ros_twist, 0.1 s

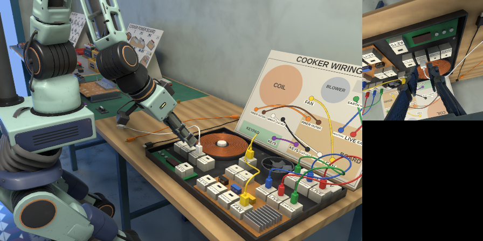R 264 -314 895, 62 -2 -78, 3 100 0, 25. Base. Camera -195 -942 1257, 53 76 -38, 82 -58 0

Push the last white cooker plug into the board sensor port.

twist: {linear: {x: -0.111, y: 0.017, z: 0.076}, angular: {x: 0.29, y: 0.36, z: 0.01}}
gripper: {position: 0.025}
cmd_vel: {linear: {x: 0.000, y: 0.000}, angular: {z: 0.00}}
